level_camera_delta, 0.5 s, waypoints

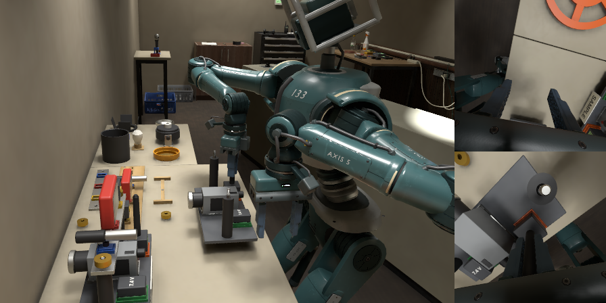R 34 491 1137, 0 100 -1, 32 1 95, 15. L 114 425 704, 0 100 -1, -98 0 -19, 57. Base. Camera 628, 1 35 94, 100 -4 0

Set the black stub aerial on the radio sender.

R500501501499567499508 L500500500 B500500500
